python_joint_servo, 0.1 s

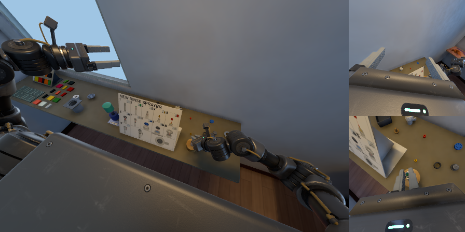R joints 44 22 -75 118 -51 -61 -85, 429 14 992, 46 47 -76, 72 -69 0, 11. L joints 1 64 48 134 -67 10 -83, 447 396 1381, 79 -57 -25, -59 -81 -2, 110. Torso joints 916. Camera 119 26 1602, 55 20 -81, 34 -94 0
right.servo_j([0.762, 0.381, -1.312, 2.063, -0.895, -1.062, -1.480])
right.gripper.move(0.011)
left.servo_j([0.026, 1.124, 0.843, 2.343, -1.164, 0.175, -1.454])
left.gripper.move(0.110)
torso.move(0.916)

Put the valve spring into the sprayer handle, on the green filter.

right.servo_j([0.753, 0.384, -1.316, 2.054, -0.860, -1.061, -1.517])
right.gripper.move(0.008)
left.servo_j([0.026, 1.124, 0.842, 2.342, -1.164, 0.176, -1.455])
